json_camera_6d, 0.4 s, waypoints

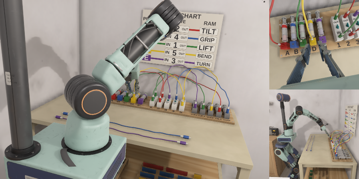R -8 3 1273, 12 64 76, 98 5 -20, 28. Camera 1295, 7 -95 -31
{"arm": {"position": [-0.008, 0.003, 1.273], "rotation": [0.167, -0.764, 0.623, 0.979, 0.052, -0.197], "gripper": 0.028}}

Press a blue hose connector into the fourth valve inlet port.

{"arm": {"position": [0.019, 0.002, 1.194], "rotation": [-0.128, -0.556, 0.821, 0.979, -0.201, 0.017], "gripper": 0.035}}
